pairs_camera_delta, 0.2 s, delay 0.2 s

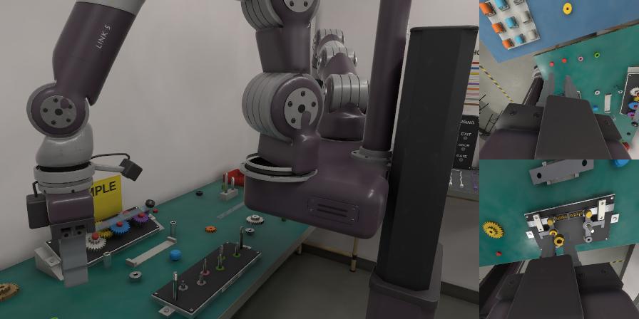R 272 31 1362, -5 97 23, 54 -17 82, 19. L -228 154 478, -3 97 24, -52 -23 82, 20. Base. Camera 450, 4 -97 -24

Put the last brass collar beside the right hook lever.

R: position x=+46 y=-1 z=+58 rotation rx=+0.5 ry=-1.3 rz=-0.8 grip=-6 | L: position x=+0 y=+0 z=+0 rotation rx=-0.1 ry=+0.0 rz=+0.0 | base forward=+0 left=+0 turn_left=+0.0
